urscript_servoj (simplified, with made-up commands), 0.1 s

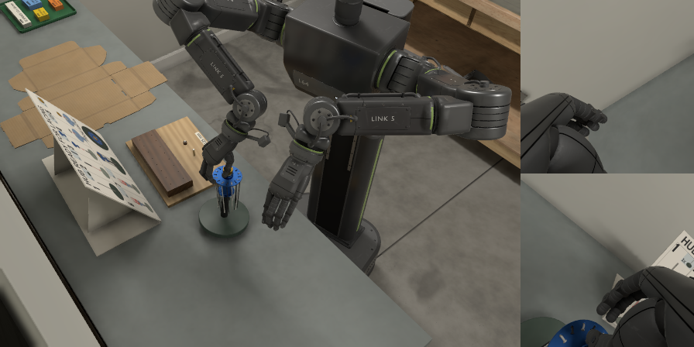R joints 124 20 -126 122 71 -73 125, 471 -76 199, 0 0 -100, 92 -38 0, 19, tips 17 29 103, 20 60 106, 6 61 106, -8 34 53, -18 33 49. L joints 131 43 -116 107 85 -67 64, 546 161 346, 0 0 -100, -100 0 0, 81, tips 13 10 103, 18 -89 104, 3 -90 105, -11 -90 102, -24 -88 86. Torso joints 784. Base. Camera 1062 492 1155, -52 -39 -76, -60 80 0
right: servoj([2.1574, 0.3565, -2.2074, 2.1312, 1.2415, -1.2692, 2.1815])
right: rq_move(195)
right: set_thumb([0.017, 0.029, 0.103])
right: set_index([0.020, 0.060, 0.106])
right: set_middle([0.006, 0.061, 0.106])
right: set_ring([-0.008, 0.034, 0.053])
right: set_little([-0.018, 0.033, 0.049])
left: servoj([2.2782, 0.7502, -2.0179, 1.8689, 1.4905, -1.1715, 1.1256])
left: rq_move(0)
left: set_thumb([0.013, 0.010, 0.103])
left: set_index([0.018, -0.089, 0.104])
left: set_middle([0.003, -0.090, 0.105])
left: set_ring([-0.011, -0.090, 0.102])
left: set_little([-0.024, -0.088, 0.086])
set_torso([0.784])
set_base([0.000, 0.000, 0.0000])

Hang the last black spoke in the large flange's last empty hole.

right: servoj([2.1527, 0.3549, -2.2126, 2.1383, 1.2330, -1.2693, 2.1895])
right: rq_move(116)
right: set_thumb([0.008, 0.003, 0.104])
right: set_index([0.020, 0.061, 0.105])
right: set_middle([0.005, 0.061, 0.105])
right: set_ring([-0.008, 0.034, 0.054])
right: set_little([-0.017, 0.033, 0.050])
left: servoj([2.2794, 0.7501, -2.0172, 1.8688, 1.4918, -1.1727, 1.1251])
set_base([0.000, 0.000, -0.0005])
